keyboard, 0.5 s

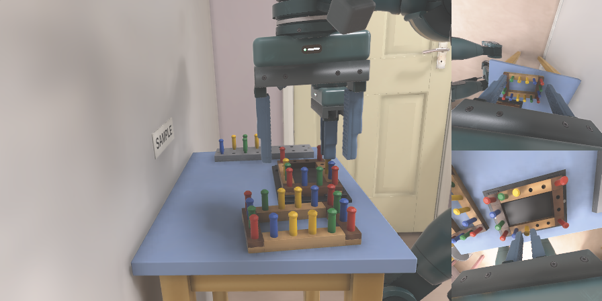R 180 191 592, 0 100 0, 7 0 100, 16. L 84 110 351, 0 100 -1, -100 0 7, 80. Base. Camera 1001, -2 29 96, 100 7 0

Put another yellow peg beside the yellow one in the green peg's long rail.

R> a20 r7 w41 z4
